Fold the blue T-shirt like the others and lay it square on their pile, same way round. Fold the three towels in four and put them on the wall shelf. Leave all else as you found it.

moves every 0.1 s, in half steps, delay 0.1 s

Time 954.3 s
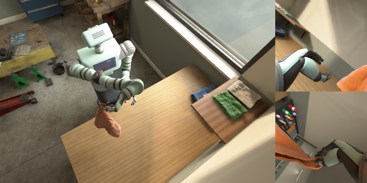C561 R460673325402516492505483402000t511531605i521542605m501542606e443694385 L487763373468505405405501532041t512487605i518434605m504434606e476804482

Re502504500 L461500490498500500500e504500489
L461500490e503500487
Re499502496 L459500490498500500500e505500487
L459500490496500501500e507500484
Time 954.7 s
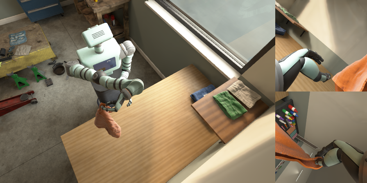C561 R460673325402516492505483402000t511531605i521542605m501542606e444694386 L479764370469504405405501531041t512487605i518434605m504434606e476804480

Re499502496 L461500490e509500482
L462500492498500500500e508500480
Re499504496 L461500490e508498478
L461500490498500500500e507498476
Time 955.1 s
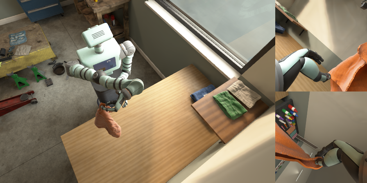C561 R460673325402516492505483402000t511531605i521542605m501542606e444694386 L470765368469502405405500531041t512487605i518434605m504434606e477804477

Re499504494 L463500491e508496478
L477498497498500500500e505498485
Re499504494 Le503500493
hold
